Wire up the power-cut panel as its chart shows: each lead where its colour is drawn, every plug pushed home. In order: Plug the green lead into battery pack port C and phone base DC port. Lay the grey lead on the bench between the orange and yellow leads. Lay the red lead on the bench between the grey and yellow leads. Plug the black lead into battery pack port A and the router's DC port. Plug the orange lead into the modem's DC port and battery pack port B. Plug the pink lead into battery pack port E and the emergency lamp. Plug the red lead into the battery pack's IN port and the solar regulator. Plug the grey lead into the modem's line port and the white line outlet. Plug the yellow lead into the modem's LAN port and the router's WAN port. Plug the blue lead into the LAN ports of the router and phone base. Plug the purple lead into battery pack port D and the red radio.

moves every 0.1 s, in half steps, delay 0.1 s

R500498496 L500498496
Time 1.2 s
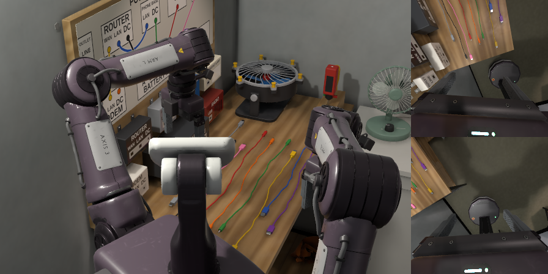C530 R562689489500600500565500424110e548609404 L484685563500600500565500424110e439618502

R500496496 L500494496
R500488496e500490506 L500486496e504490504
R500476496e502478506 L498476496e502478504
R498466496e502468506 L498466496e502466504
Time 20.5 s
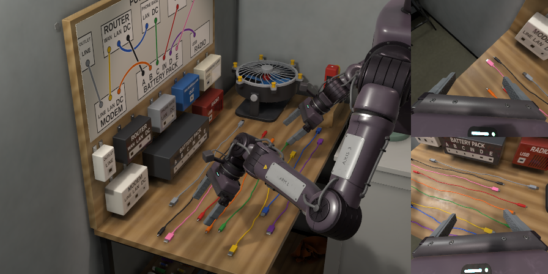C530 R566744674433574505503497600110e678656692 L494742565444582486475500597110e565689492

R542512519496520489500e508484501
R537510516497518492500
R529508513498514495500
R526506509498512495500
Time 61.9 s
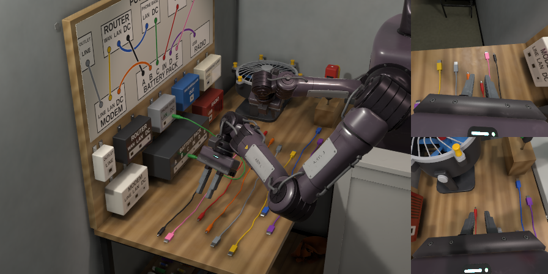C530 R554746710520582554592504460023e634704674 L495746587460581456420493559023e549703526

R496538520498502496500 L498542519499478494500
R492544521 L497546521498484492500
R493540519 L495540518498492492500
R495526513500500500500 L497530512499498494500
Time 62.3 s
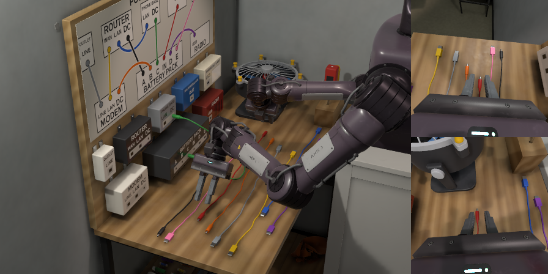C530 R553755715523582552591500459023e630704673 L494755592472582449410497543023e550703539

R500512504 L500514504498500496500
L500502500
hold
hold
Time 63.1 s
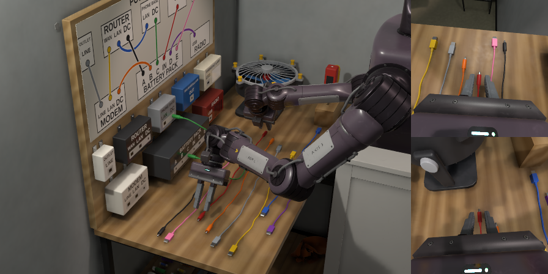C530 R552764717525582552590500457023e627704672 L494764594475582448410500543023e552703545

R504520498 L502520499
R503512497 L503514497
R501506497 L501506497
hold
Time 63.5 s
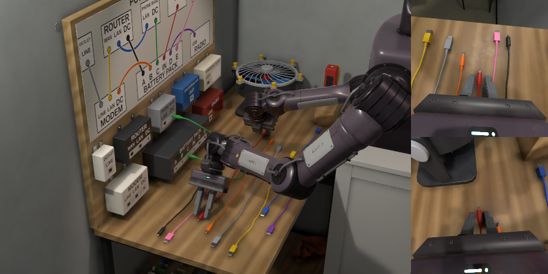C530 R552769717525582552590500457023e626704671 L494769594475582448410500543023e553703546

hold
R501500497500502500477 L501500497500500500477
hold
R501500497500500500500
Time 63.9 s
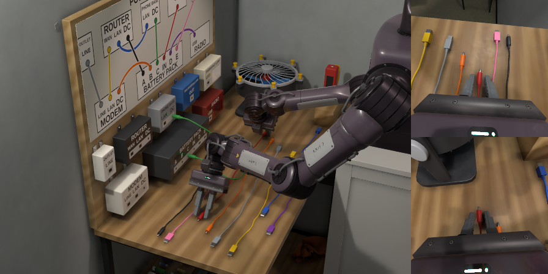C530 R552769717525582552590500457023e626704671 L494769594475582449410500543023e553703547

hold
hold
hold
L501500497
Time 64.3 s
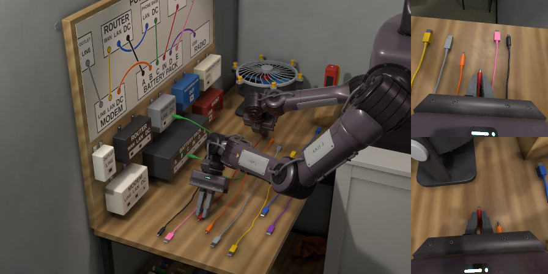C530 R552769717525582552590500457010e625704671 L494769594475582448410500543010e553703547

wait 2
R501492497 L501492497
R503480497 L501480497
R508462494 L508464494502502504500
R515450491500498500500 L516452488503502507500
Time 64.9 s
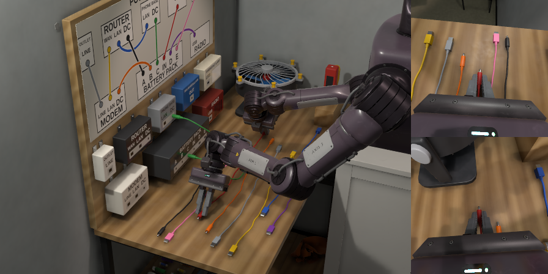C530 R552767717525582552590500457010e626704671 L494767594475582449410500543010e553703546

R532448483500496500500 L535450480505500511500
R545454474502496499500 L549454473508500516500
R559470470502494499500 L565472463508502518500
R564490466500492500500 L574490459507502519500e507502424
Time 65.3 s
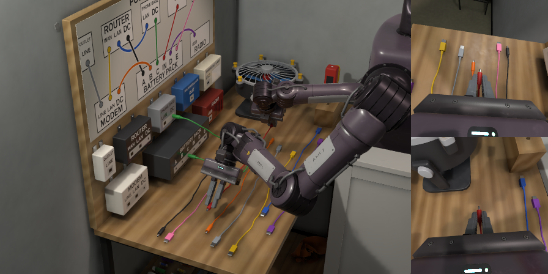C530 R559756713523582553592500460010e635705673 L502756590465582454411488544010e551704533

R564510466500492500500 L575510461504502514500e509500439
R556526469500494500500 L565526465
R541538479 L549538473498500496500
R526542486499498498500 L535542481495500489500
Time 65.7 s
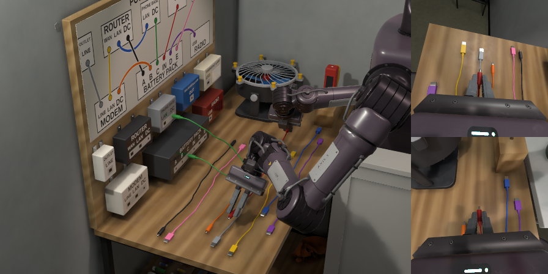C530 R572760706519582554594501465010e651705672 L517760582459580456413480545010e553704518

R514540491 L520540491494500487500
R508532494 L510532493496500491500
R505518496 L505520496
R503508497501498502510 L503510497499500498510
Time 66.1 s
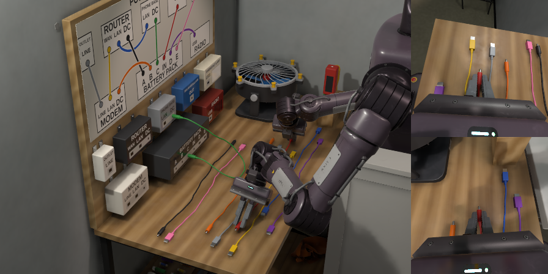C530 R575768705520582554594500466010e653705672 L521768580465581453412488546010e557707519

R501504497
R501500497500500500500
hold
hold
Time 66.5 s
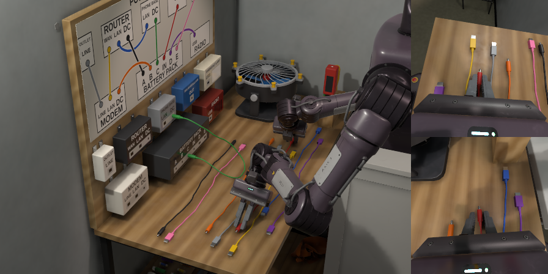C530 R575769704519582554594500466020e653705672 L521768580465581453412489546010e558708519

hold
hold
hold
hold
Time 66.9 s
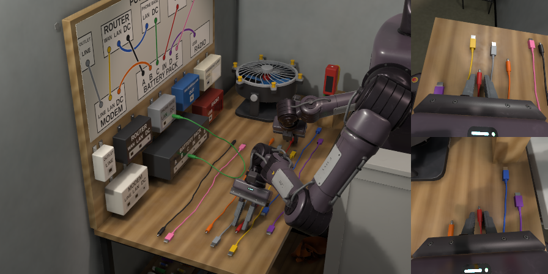C530 R575769704519582554594500466020e653705672 L521768580465581453412489546020e558708519

R502488499 L502488499
R499474498500500500503 L499474498501502502503
R488454497 L485456496501504502500
R472438493503498501500 L469442495500506500500
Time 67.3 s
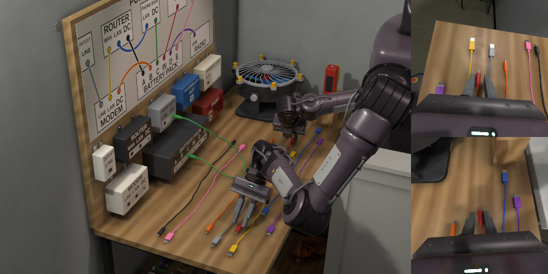C530 R575765704519582554594500466020e654705672 L521765580464581454412488547020e557707518

R449432490504496505500 L444436493501510502500
R431436488503496505500e444506502 L422436490500512504503
R418438485503494505500 L410438491500514504503
R416440486503494505500 L409442489500516504503
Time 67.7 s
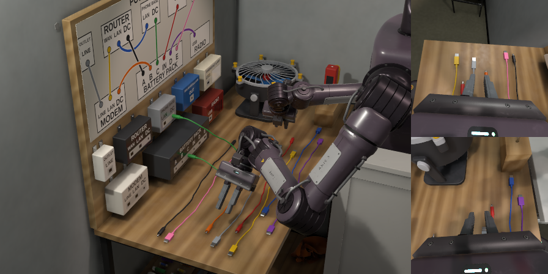C530 R562751703515582556595504469023e647705673 L507751579459580457417486554023e553704515

R421448486502496504500 L412450490499512503500
R426462488501500502500 L418464490497506499500
R435490493500506500500 L430492493497494493500
R443516496498510496500 L443518496497482488500
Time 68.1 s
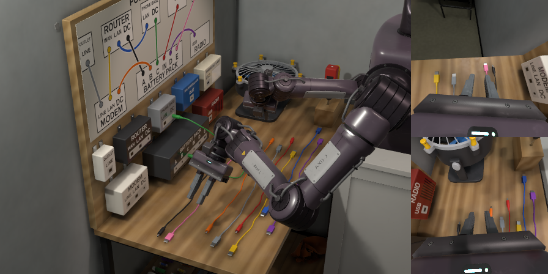C530 R545742700513581557595506470023e630704673 L487742577457580458420487559023e549701516

R446536498497512493500 L448536498496476486500
R445546501496512495500 L449546499494476487500
R440552499497510497500 L445552501496482491500
R440552499499506498500 L443552500500490496500
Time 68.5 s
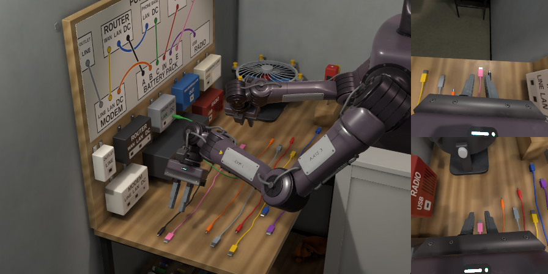C530 R532751700522582553592500461023e613701669 L475751577473582449411498545023e546700531

R451540499 L453542500
R469526499 L469526499500500500500
R488512499 L487512500
hold
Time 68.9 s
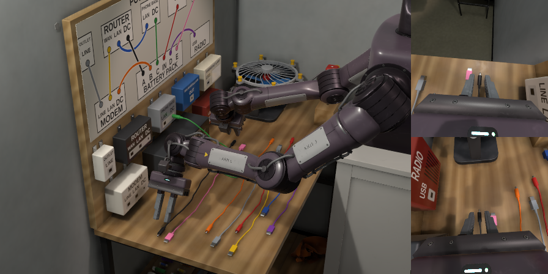C530 R522759700524582553591499460023e599696663 L465759577477582448409500542023e543696543

R502498499
L502496499501500502500
L501498497
hold
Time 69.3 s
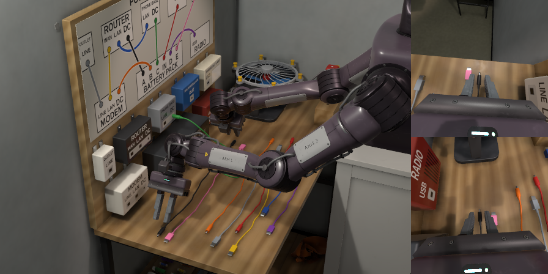C530 R522759700523582553592500460023e598695662 L465759577476582448409500542023e543696544

R504502498 L504502498
R504518500500502500500 L502518499
R503536501500504500500 L502536499
R501538502 L500536500
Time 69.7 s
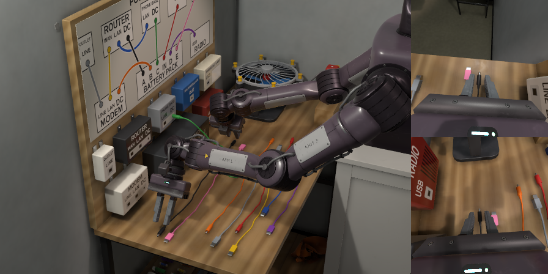C530 R522761701523582552591500459023e598695662 L465761577476582448409500542023e543696545

R502530499 L501528502
R504518498 L504518498
R505510496 L505512497500502500500
R505504497
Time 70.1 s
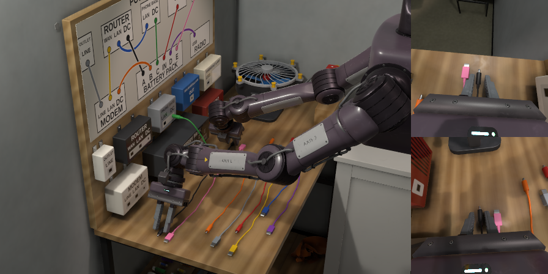C530 R522768701524582552591500458023e594694659 L465768577476582448409500542023e544694549

hold
hold
R504500498500500500477 L504500498500500500477
hold
hold
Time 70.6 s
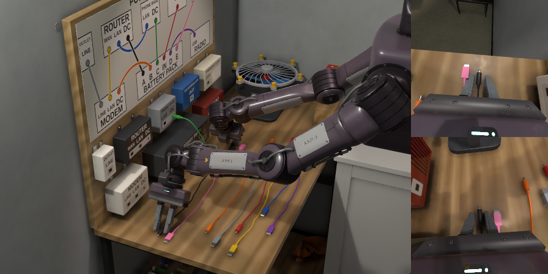C530 R522769701524582552591500458023e594693658 L465769577475582448410500543023e544694550

hold
hold
hold
L501500497
hold
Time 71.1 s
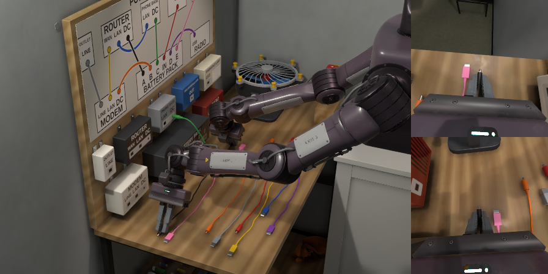C530 R522769701524582552591500458010e593693658 L465769577476582448410500543010e544694550

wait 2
R504490500 L501490497
R505478497 L505480496
R517464490500498500500 L519464493500502500500
R534454478500494500500 L539454489500506500500
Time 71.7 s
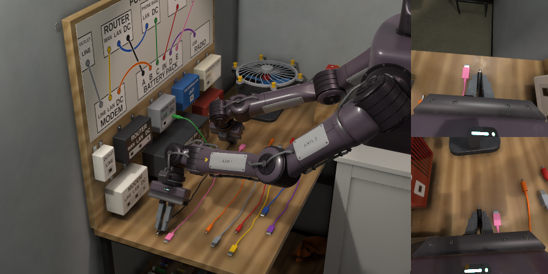C530 R522767701524582552591500458010e595694659 L465767577475582448410500543010e544695548

R555454466500488500500 L561452480500512500500
R569456455500484500500 L579456476498514501500
R578460449500484500500 L589460474498516501500
R581462447499484498500 L592462475500518500500
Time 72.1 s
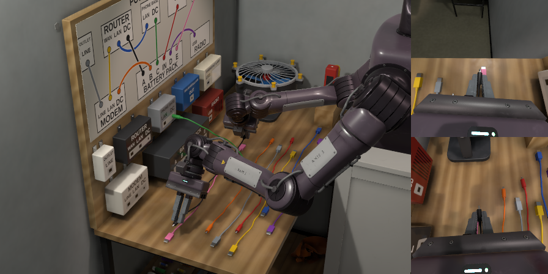C530 R532758694518582554594501467010e613703666 L477758574471582451413499550010e548702530

R580462445501482497500e582518510 L594462474499518498500e533510423
R578462444501482497500e577512509 L592462475497518499500
R563466446499480498500 L578464479500520500500
R542472448499476498500 L558468486499524498500
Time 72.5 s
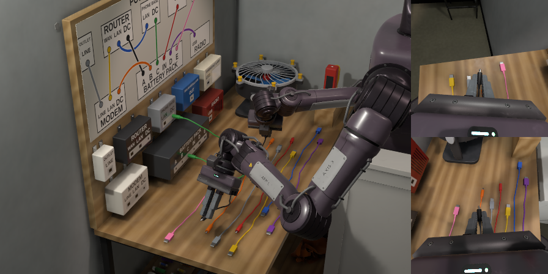C530 R549749681511582556598501480010e632707670 L497749569464582455422499562010e555704511

R506480446500472500500 L524472495497528499500
R471488447500468500500 L496478506500532500500
R450492448500466500500 L479482512500534500500
R442494447500464500500 L472482515500534500500
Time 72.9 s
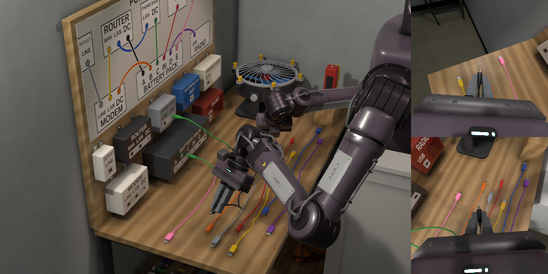C530 R550745669497582557600500505010e636706671 L503743568454582466439500579010e558703502

R444494446500464500500 L472482515500536500500
R444494446500464500500 L474482516500538500500
R444494446498462501500 L474480516501538502500
R442492447498462501500 L474480516501536502500
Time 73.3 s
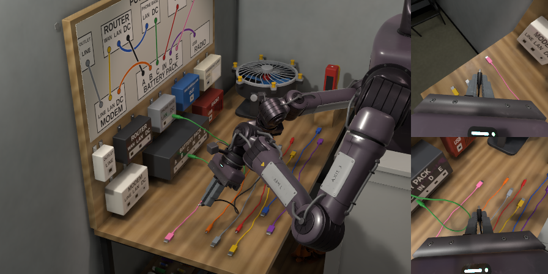C530 R538744658484582555596499528010e627706669 L497740571448582477460500592010e560703500

R442494447500464500500 L474482516500536500500
R444494446501464502500 L475482518500536500500
R444494446498462501500 L475482518501536502500
R444494446498464501500 L475480518501536502500
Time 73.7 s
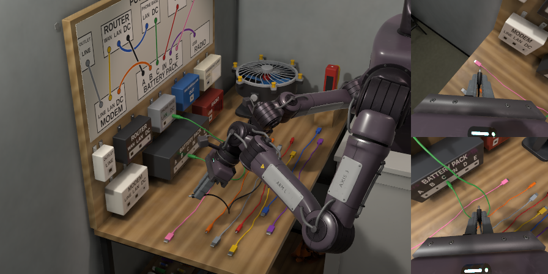C530 R524742645468582548582499557010e619706666 L491736575443582495491500600010e566707501

R443498449498466501500 L478482519500534500500
R440502457498466501500 L481484520500532500500
R436514472498470501500 L485486525500530500500
R432526487501474502500 L489488529500526500500
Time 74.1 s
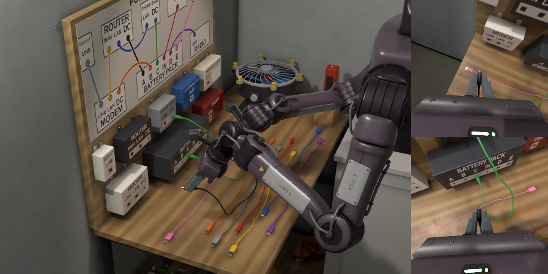C530 R512743636458582538567500574010e612705661 L486732579444582508514499599010e575713510

R428536498501476502500e452472496 L493490532501522502500
R427542503498478501500e448470493 L494490534501520502500
R430540506498482501500 L495490531500518500500
R434538506498482501500 L496492530500518500500
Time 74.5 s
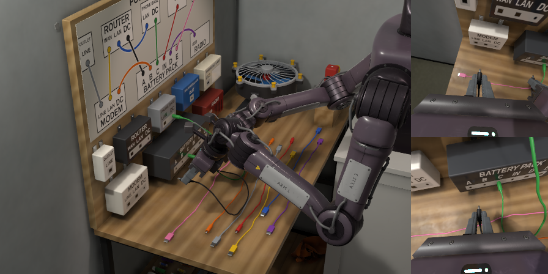C530 R494752634451582529550499586010e601699659 L483730587446582520533499594010e577716520

R452528505498486501500 L498492523500514500500
R471516505501492502500 L500494515500508500500
R486506504501496502500
L503498503
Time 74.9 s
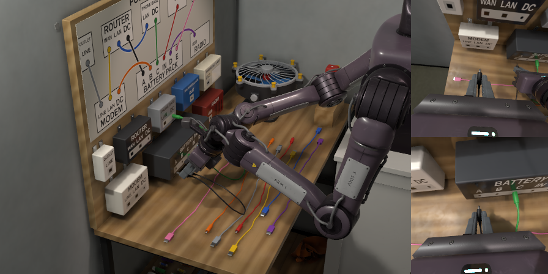C530 R484757635448582525543500591010e594695656 L482729591448582524542500591010e577716527

R503498501
hold
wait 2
R503498503
L503496501
